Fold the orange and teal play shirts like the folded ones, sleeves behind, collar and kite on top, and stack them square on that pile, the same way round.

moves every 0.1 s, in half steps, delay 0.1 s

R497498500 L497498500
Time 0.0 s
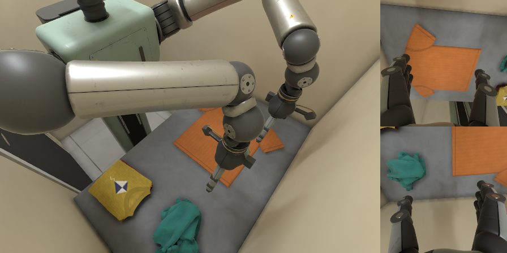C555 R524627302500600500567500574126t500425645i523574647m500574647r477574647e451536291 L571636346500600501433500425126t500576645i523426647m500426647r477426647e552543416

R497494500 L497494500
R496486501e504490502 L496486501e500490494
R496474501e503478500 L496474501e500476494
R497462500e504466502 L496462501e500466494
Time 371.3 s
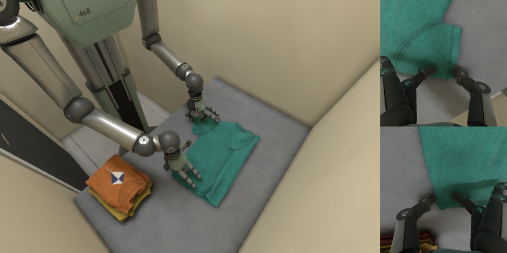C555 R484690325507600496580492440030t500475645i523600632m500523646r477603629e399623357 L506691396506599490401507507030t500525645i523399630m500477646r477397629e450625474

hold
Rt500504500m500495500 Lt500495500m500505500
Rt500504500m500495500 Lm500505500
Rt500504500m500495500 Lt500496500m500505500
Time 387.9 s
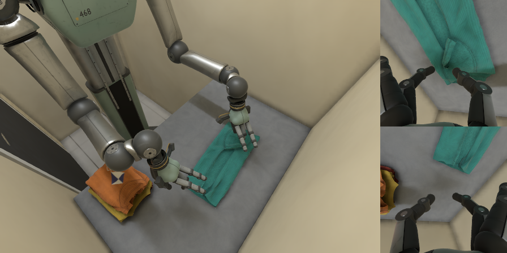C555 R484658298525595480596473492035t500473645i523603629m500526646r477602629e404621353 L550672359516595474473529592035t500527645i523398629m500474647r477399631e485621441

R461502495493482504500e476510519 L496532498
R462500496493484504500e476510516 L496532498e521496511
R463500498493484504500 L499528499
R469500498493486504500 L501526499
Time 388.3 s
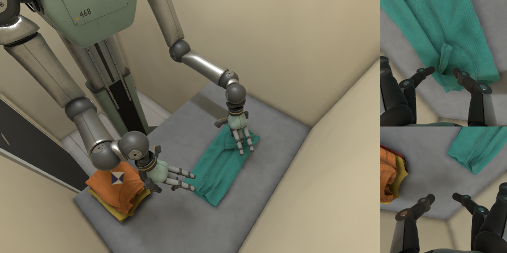C555 R475659296525594478597476506035t500473645i523603629m500526646r477602629e399623358 L549679358514596475475528593035t500527645i523398629m500474647r477399631e487620443

R473500497494488503500 L501524499
R485498498 L500512497
hold
L499498501
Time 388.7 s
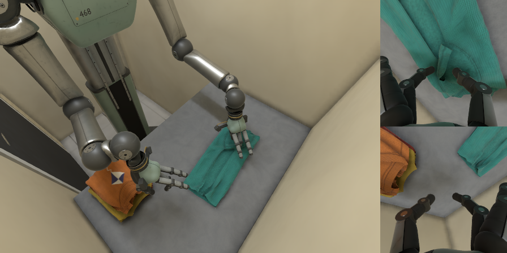C555 R470659296526594476596478515035t500473645i523603629m500526646r477602629e396624360 L549684358514596475475528593035t500527645i523398629m500474647r477399631e490619443

hold
L499498501
L500498494
L501498486
L501498480
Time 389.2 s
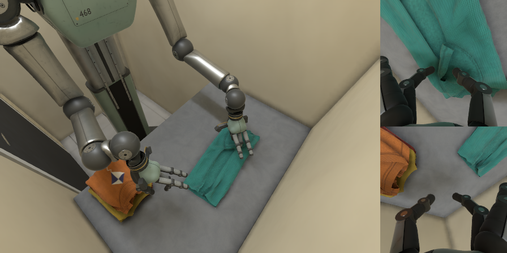C555 R470659296525594476596478515035t500473645i523603629m500526646r477602629e396624360 L550684357514596474475529593035t500527645i523398629m500474647r477399631e490619443

L503498479
L504496478
L504496478
L503498476
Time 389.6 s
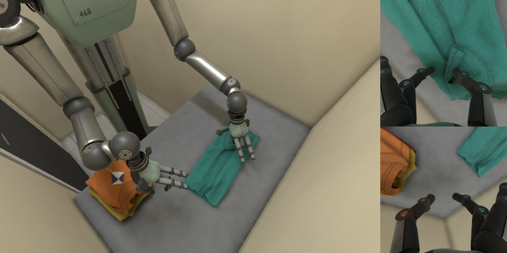C555 R470659296525594476596478515035t500473645i523603629m500526646r477602629e396624360 L550684352514596474475528593035t500527645i523398629m500474647r477399631e492617439

L504498475
L504498475
L504498475
L503498476
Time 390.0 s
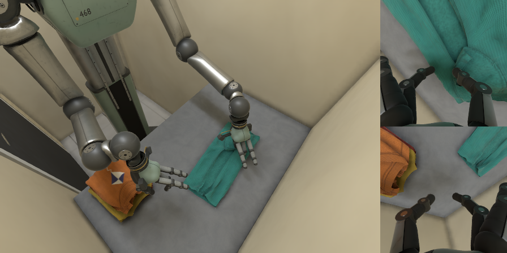C555 R470659296525594476596478515035t500473645i523603629m500526646r477602629e396624360 L552685346514596475475528593035t500527645i523398629m500474647r477399631e495615435

L501496477499502499500
L501496480
L501498486
L502498493
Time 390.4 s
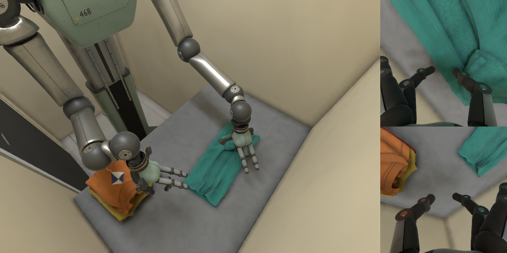C555 R470659296525594476596478515035t500473645i523603629m500526646r477602629e396624360 L552684341515595474476529593035t500527645i523398629m500474647r477399631e497612430

hold
L499498501
R497498503
L499496501
L499480493
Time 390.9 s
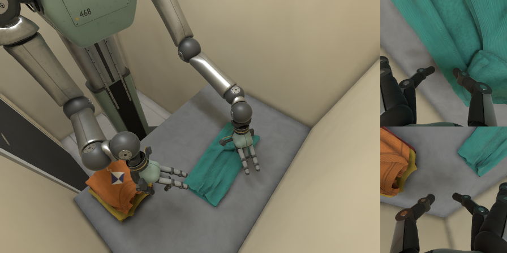C555 R470659296525594477596478515035t500473645i523603629m500526646r477602629e396624360 L553684340515595474476529593035t500527645i523398629m500474647r477399631e498611429

L501462486501500501500
L499450487503502500500
L495446494501506499500
L486446505500514497500
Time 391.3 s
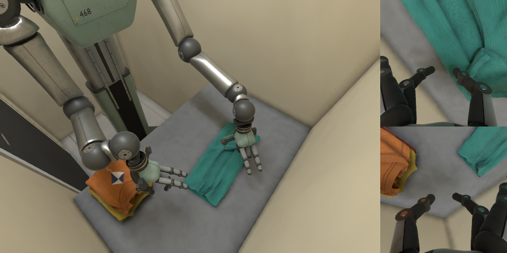C555 R470659296525594477596478515035t500473645i523603629m500526646r477602629e396624360 L553678338514596475477528593035t500527645i523398629m500474647r477399631e498610427

L478446514500518494500
L472448523500518494500
L467452529502516496500
L463458533503514497500
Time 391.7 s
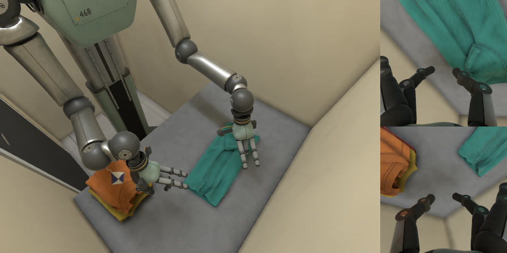C555 R470659296525594476596478515035t500473645i523603629m500526646r477602629e396624360 L549666340515595473489529595035t500527645i523398629m500474647r477399631e493613429

L466466531501512499500
L479480519501508499500
L491492508
L499500501500500500500
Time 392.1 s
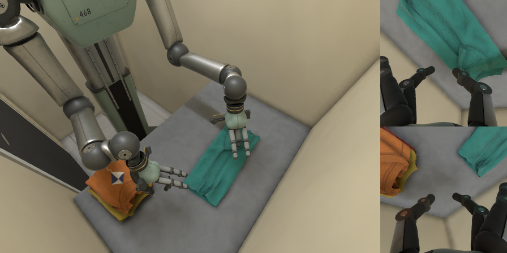C555 R470659296525594477596478515035t500473645i523603629m500526646r477602629e396624360 L543659346514595473498528596035t500527645i523398629m500474647r477399631e485617430

hold
L500498503
B501499500
B508494500
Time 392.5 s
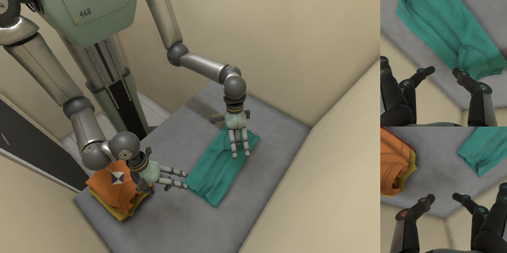C555 R470659296525594477596478515035t500473645i523603629m500526646r477602629e396624360 L543659346514595473498528596035t500527645i523398629m500474647r477399631e485617431

B519485500
R500502494 B529477500
B532474500
B528479500
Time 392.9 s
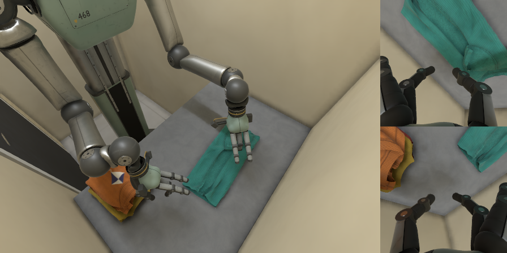C555 R471659288525594476596478515035t500473645i523603629m500526646r477602629e397624350 L544659338514595472498529596035t500527645i523398629m500474647r477399631e487617421

B515488500
hold
hold
hold
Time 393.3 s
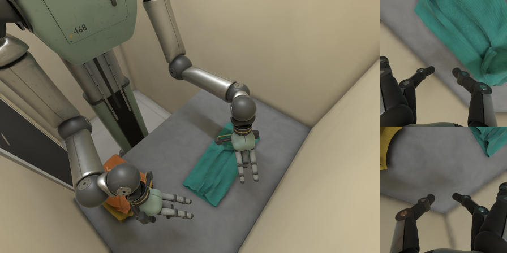C555 R473661275525594477596478515035t500473645i523603629m500526646r477602629e399624342 L546660325514595474498527596035t500527645i523398629m500474647r477399631e487617412

hold
hold
hold
hold
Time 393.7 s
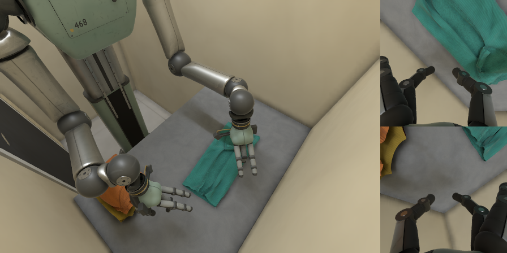C555 R473659278525594476596478515035t500473645i523603629m500526646r477602629e399624342 L545659328514595473498528596035t500527645i523398629m500474647r477399631e488617412

L495496507
hold
hold
Lt500504502i500502502m500496501r500501500
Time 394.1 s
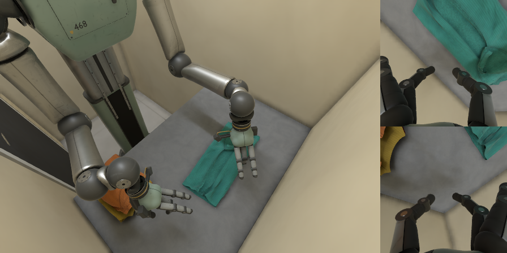C555 R472659278525594476596478515035t500473645i523603629m500526646r477602629e399624342 L545659328514595473498528596035t500527645i523398629m500474647r477399631e488617412

Lt500517504i500509507m500483503r500508506
Lt500532504i500520513m500471503r500514510
Lt500542500i500525515m500460500r500518511
Lt500534497i500520511m500470498r500513507
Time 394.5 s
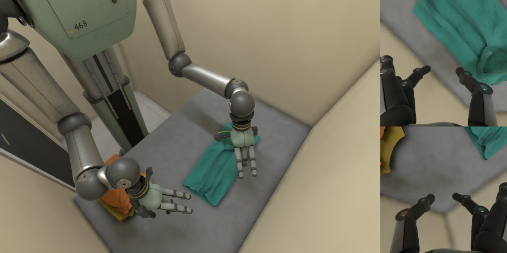C555 R473660277525594477596478515035t500473645i523603629m500526646r477602629e399624342 L545659327514595473498528596063t500540649i523406636m500460650r477409639e488617412

Lt500521496m500479496r500506502
Lt500511496i500505502
Lr500496497
Lt500503498i500502500m500499499r500501498
